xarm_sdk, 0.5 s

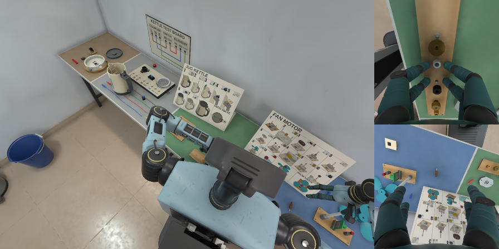R 292 -403 269, 7 6 -100, 0 100 6, 112, tips 19 -66 131, 19 66 131, -19 66 131, -19 -66 131. L 314 60 27, -2 -10 -100, 97 -25 0, 24, tips 19 20 131, 19 -20 131, -19 -20 131, -19 20 131. Base. Camera -98 46 1020, 51 23 -83, 44 -90 2
right.set_servo_cartesian([291.6, -402.5, 269.2, 176.6, 3.8, 179.7])
right.set_gripper_position(850)
right.move_thumb(18.6, -65.9, 131.1)
right.move_index(18.6, 65.8, 131.2)
right.move_middle(-18.6, 65.8, 131.2)
right.move_ring(-18.6, -65.8, 131.2)
left.set_servo_cartesian([314.3, 60.2, 26.9, 180.0, 5.7, 75.3])
left.set_gripper_position(181)
left.move_thumb(18.6, 20.2, 131.0)
left.move_index(18.6, -19.7, 131.0)
left.move_middle(-18.6, -20.2, 130.8)
left.move_ring(-18.6, 20.0, 131.0)
base.move(0.0, 0.0, 0.0)

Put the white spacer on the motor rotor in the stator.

right.set_servo_cartesian([291.8, -402.8, 269.1, 176.6, 3.8, 179.7])
right.move_thumb(18.6, -65.8, 131.2)
right.move_index(18.6, 65.7, 131.2)
right.move_middle(-18.6, 65.7, 131.2)
right.move_ring(-18.6, -65.7, 131.2)
left.set_servo_cartesian([315.3, 60.1, 26.7, 179.9, 5.8, 75.3])
left.set_gripper_position(69)
left.move_thumb(18.6, 12.4, 130.5)
left.move_index(18.6, -12.0, 130.6)
left.move_middle(-18.6, -12.4, 130.2)
left.move_ring(-18.6, 12.2, 131.0)
